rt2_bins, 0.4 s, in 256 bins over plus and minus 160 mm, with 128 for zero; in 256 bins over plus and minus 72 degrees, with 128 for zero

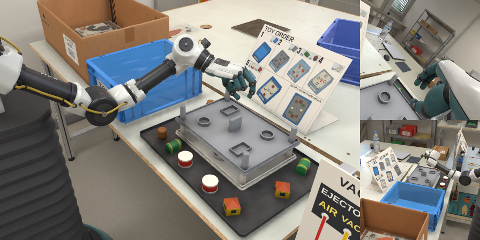R 657 -375 229, 28 -40 -88, 49 -72 48, 26, tips 15 26 124, 24 67 125, 6 68 125, -10 40 66, -21 39 60. Base. Camera 44 -1007 746, 43 70 -58, 85 -53 -1

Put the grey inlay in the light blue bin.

0 132 147 100 170 123 96 185 128 128 128 128 128 128 128 128 128 128 128 128 128 128 128 128 128 128
